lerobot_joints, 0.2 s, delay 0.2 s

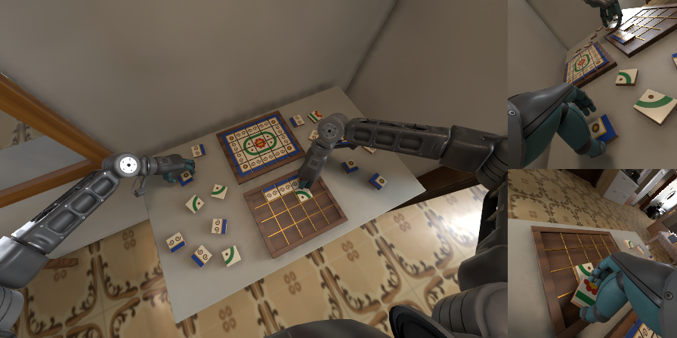R joints 70 66 -97 104 106 -69 -106, 394 -287 58, 14 -6 -99, -69 71 -14, 46, tips 15 16 124, 24 77 126, 7 77 126, -10 42 57. L joints 65 43 -89 81 105 -43 -54, 556 147 41, 1 -1 -100, -23 97 -1, 59, tips 15 -10 124, 24 -83 126, 6 -84 126, -10 -40 66. Torso joints 373. Base. Head -19 67. Camera 215 -19 733, 37 -13 -92, -33 -95 0
{"right_j1.pos": 69.9, "right_j2.pos": 65.7, "right_j3.pos": -97.3, "right_j4.pos": 103.8, "right_j5.pos": 106.4, "right_j6.pos": -68.9, "right_j7.pos": -105.7, "right_grip.pos": 48, "right_thumb_x.pos": 15.3, "right_thumb_y.pos": 15.7, "right_thumb_z.pos": 124.0, "right_index_x.pos": 23.9, "right_index_y.pos": 76.8, "right_index_z.pos": 125.6, "right_middle_x.pos": 6.5, "right_middle_y.pos": 76.8, "right_middle_z.pos": 125.5, "right_ring_x.pos": -10.0, "right_ring_y.pos": 42.2, "right_ring_z.pos": 57.4, "left_j1.pos": 64.6, "left_j2.pos": 42.9, "left_j3.pos": -89.0, "left_j4.pos": 80.9, "left_j5.pos": 104.7, "left_j6.pos": -43.4, "left_j7.pos": -53.7, "left_grip.pos": 61, "left_thumb_x.pos": 14.7, "left_thumb_y.pos": -9.9, "left_thumb_z.pos": 124.2, "left_index_x.pos": 24.0, "left_index_y.pos": -83.3, "left_index_z.pos": 125.7, "left_middle_x.pos": 6.2, "left_middle_y.pos": -83.6, "left_middle_z.pos": 125.5, "left_ring_x.pos": -10.2, "left_ring_y.pos": -40.4, "left_ring_z.pos": 65.9, "t1.pos": 373.4, "forward.pos": 0.0, "left.pos": 0.0, "turn_left.pos": 0.0, "pan.pos": -19.1, "tilt.pos": 67.0}

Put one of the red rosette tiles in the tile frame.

{"right_j1.pos": 72.1, "right_j2.pos": 61.7, "right_j3.pos": -100.2, "right_j4.pos": 107.1, "right_j5.pos": 103.2, "right_j6.pos": -73.9, "right_j7.pos": -114.0, "right_grip.pos": 33, "right_thumb_x.pos": 15.3, "right_thumb_y.pos": 22.6, "right_thumb_z.pos": 124.0, "right_index_x.pos": 23.9, "right_index_y.pos": 73.2, "right_index_z.pos": 124.6, "right_middle_x.pos": 6.4, "right_middle_y.pos": 73.1, "right_middle_z.pos": 124.8, "right_ring_x.pos": -9.9, "right_ring_y.pos": 42.3, "right_ring_z.pos": 57.4, "left_j1.pos": 64.7, "left_j2.pos": 42.9, "left_j3.pos": -89.0, "left_j4.pos": 80.9, "left_j5.pos": 104.7, "left_j6.pos": -43.4, "left_j7.pos": -53.7, "left_grip.pos": 61, "left_thumb_x.pos": 14.6, "left_thumb_y.pos": -10.0, "left_thumb_z.pos": 124.2, "left_index_x.pos": 23.9, "left_index_y.pos": -83.0, "left_index_z.pos": 125.7, "left_middle_x.pos": 6.2, "left_middle_y.pos": -83.8, "left_middle_z.pos": 125.6, "left_ring_x.pos": -10.2, "left_ring_y.pos": -40.3, "left_ring_z.pos": 65.5, "t1.pos": 372.7, "forward.pos": 0.0, "left.pos": 0.0, "turn_left.pos": 0.0, "pan.pos": -19.0, "tilt.pos": 67.0}
